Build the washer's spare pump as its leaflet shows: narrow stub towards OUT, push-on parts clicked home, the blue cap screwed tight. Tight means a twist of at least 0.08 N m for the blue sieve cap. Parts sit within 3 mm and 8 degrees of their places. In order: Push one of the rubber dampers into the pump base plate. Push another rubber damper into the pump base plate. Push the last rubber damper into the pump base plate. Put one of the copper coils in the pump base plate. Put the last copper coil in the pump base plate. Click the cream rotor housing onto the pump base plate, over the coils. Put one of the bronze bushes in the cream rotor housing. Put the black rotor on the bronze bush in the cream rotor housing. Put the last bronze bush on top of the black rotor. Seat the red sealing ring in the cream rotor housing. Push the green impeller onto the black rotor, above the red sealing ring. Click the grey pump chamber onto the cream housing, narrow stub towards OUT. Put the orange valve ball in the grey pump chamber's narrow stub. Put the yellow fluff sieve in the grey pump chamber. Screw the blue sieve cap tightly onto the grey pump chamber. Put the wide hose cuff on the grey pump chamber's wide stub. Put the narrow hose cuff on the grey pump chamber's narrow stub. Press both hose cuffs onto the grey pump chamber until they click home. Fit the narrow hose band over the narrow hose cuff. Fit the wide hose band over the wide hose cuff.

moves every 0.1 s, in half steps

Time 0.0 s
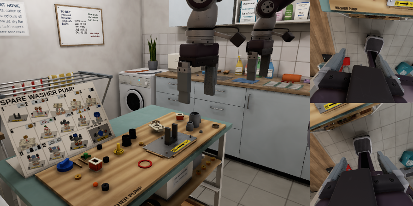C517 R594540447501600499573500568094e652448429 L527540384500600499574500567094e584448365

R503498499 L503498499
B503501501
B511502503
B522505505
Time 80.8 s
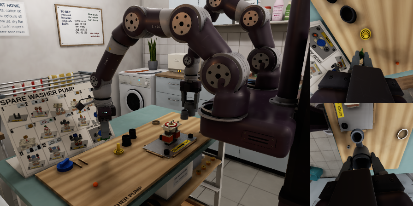C517 R546588514501600499417501556055e570468494 L454598458499600500532500405015e491491428

L593456527499478497500
L596460529499478497500
L598464530501478498500
L599468528501478498500
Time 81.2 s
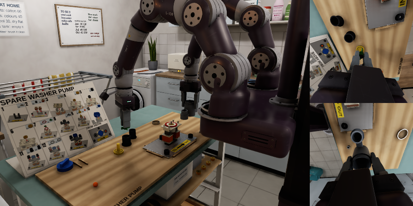C517 R546588514501600499417501556055e570468494 L475590464499600500547501412015e505480430

L599468528499478497500
L599470528499478497500
L599472528499478497500
L599474528499476497500
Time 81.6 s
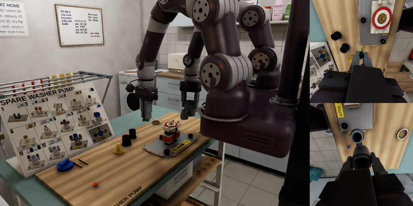C517 R546588514501600499417501556055e570468494 L496584470499600499562500421015e518473432

L601484529501476498500
L601500529501478498500
L591510526502480497500
L574516523502482497500
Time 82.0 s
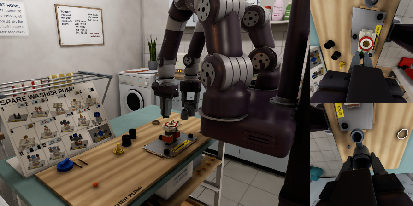C517 R546588514501600499417501556055e569468494 L517584476499600500574501432015e529471435

L549514514501488498500
L522506506
hold
hold
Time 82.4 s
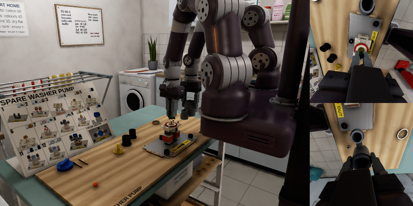C517 R546588514501600499417501556055e569468494 L521586477499600500576500435015e532472437

hold
hold
L499498497
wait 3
L500506496
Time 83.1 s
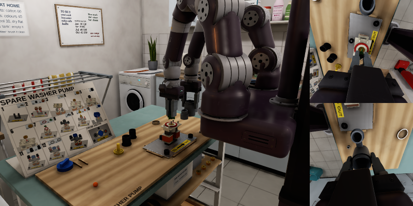C517 R546588514501600499417501556055e570468494 L521586477499600500576501435015e532472437

L500514496
L502514497
L502512497
L501512498
